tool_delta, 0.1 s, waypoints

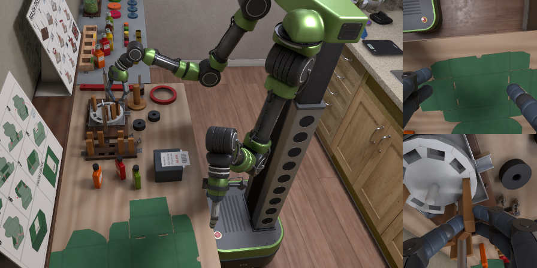R -287 1035 1261, -3 91 -40, 99 -3 -14, 8, tips 0 -14 145, 12 11 146, -12 12 147. L 115 907 618, 0 100 0, -2 0 -100, 90, tips 0 54 145, 12 -53 147, -12 -53 147. Base. Camera 1170, 6 69 72, 100 -9 0

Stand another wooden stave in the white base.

R503500507501500501492t500502499i500498499m500498499 L500501500500500499499t500500500i500500499m500500499 B500500500
